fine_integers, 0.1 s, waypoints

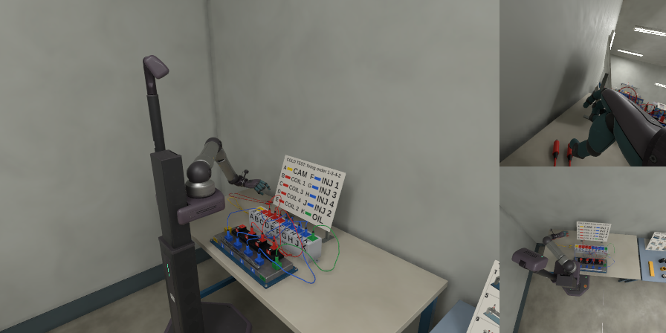R 603 156 94, 49 -54 -69, 5 -77 64, 45, tips 13 5 121, 15 88 122, 6 43 74, -10 40 66, -21 39 60. Base. Camera -579 -1273 903, 56 76 -32, 79 -61 -4
60261,15613,9421,23957,2897,5983,4542,1349,528,12114,1513,8806,12224,610,4334,7412,-962,4038,6571,-2102,3911,5965,0,0,0

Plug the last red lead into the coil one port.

59397,15991,8450,25078,77,6619,4486,1335,520,12112,1516,8801,12228,612,4344,7398,-974,4070,6460,-2077,3913,5980,-27,-23,-1
